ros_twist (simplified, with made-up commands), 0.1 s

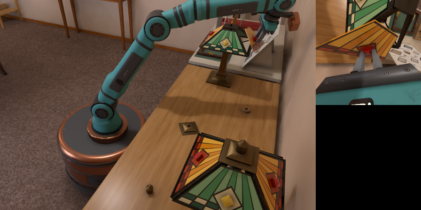R 650 583 327, -31 19 -93, -63 69 35, 21. Base. Camera 1061 -620 809, -53 58 -62, 74 68 1

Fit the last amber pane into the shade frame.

twist: {linear: {x: -0.102, y: 0.121, z: -0.037}, angular: {x: 0.33, y: 0.20, z: 0.39}}
gripper: {position: 0.000}
cmd_vel: {linear: {x: 0.000, y: 0.000}, angular: {z: 0.00}}
